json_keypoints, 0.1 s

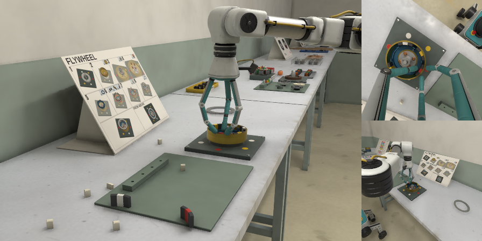R 510 -358 58, 1 0 -100, -4 100 0, 27, tips 0 -20 199, 17 10 200, -18 10 200. Base. Camera 207 598 356, 39 -88 -26, -91 -41 0
{"arm": {"points": [508.5, -357.2, 178.4, 511.0, -381.3, 58.6, 508.9, -334.2, 58.3], "thumb": [0.0, -19.9, 199.2], "index": [17.2, 9.6, 199.6], "middle": [-17.5, 10.1, 199.8]}, "base": [0.0, 0.0, 0.000]}

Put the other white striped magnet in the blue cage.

{"arm": {"points": [509.1, -357.4, 183.0, 511.6, -381.4, 63.1, 509.4, -334.4, 62.9], "thumb": [0.0, -19.8, 199.1], "index": [16.7, 9.3, 198.8], "middle": [-17.1, 9.2, 199.3]}}
